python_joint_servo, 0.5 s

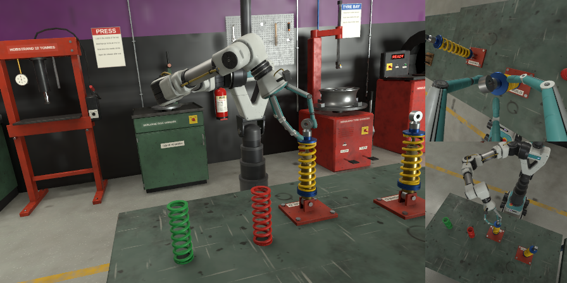R joints 87 46 -68 81 -82 78 -37, 666 -117 267, 23 47 -85, -28 -81 -52, 53, tips 0 -35 200, 28 16 199, -28 16 199. Torso joints 305. Base. Camera 1387 -585 470, -94 25 -25, 27 96 -8
arm.servo_j([1.519, 0.804, -1.192, 1.413, -1.430, 1.365, -0.639])
arm.gripper.move(0.053)
arm.move_thumb(0.000, -0.035, 0.200)
arm.move_index(0.028, 0.016, 0.199)
arm.move_middle(-0.028, 0.016, 0.199)
torso.move(0.305)
base.move(0.000, 0.000, 0.000)

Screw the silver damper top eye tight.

arm.servo_j([1.760, 0.427, -1.411, 1.036, -1.587, 1.793, -0.601])
arm.gripper.move(0.041)
arm.move_thumb(0.000, -0.033, 0.200)
arm.move_index(0.020, 0.012, 0.199)
arm.move_middle(-0.020, 0.012, 0.199)
base.move(0.000, 0.000, -0.001)
